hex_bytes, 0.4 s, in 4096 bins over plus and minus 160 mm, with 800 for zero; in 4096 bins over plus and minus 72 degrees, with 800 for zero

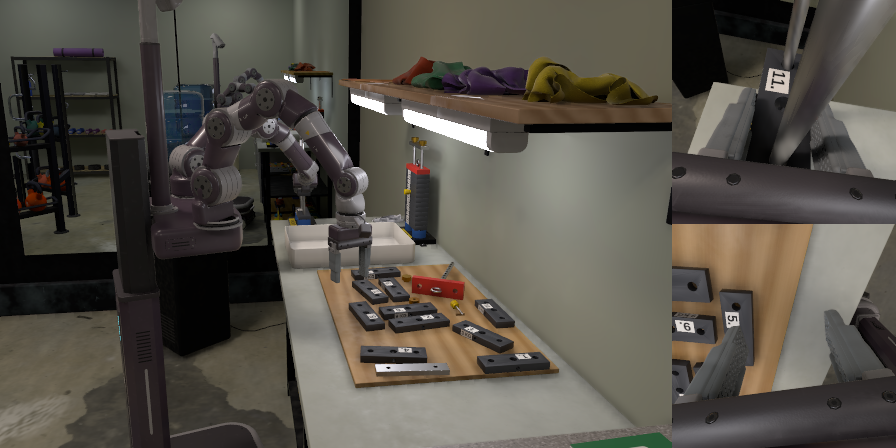R 34 485 1335, 0 100 0, -86 0 -51, 70. L -135 493 2387, -14 50 85, 99 1 15, 50. Base. Camera 662, 0 26 97, 100 0 0

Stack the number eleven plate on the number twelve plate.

80080080080080080041956C80A977800800800950800800800
